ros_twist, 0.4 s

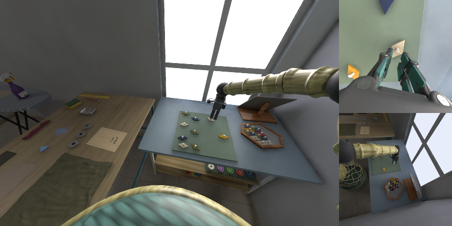R 857 15 64, 0 0 -100, 100 -7 0, 23. Camera 125 37 669, 67 33 -67, 45 -89 0

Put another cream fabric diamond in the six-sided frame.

twist: {linear: {x: 0.000, y: 0.005, z: -0.020}, angular: {x: 0.00, y: 0.00, z: 0.00}}
gripper: {position: 0.023}
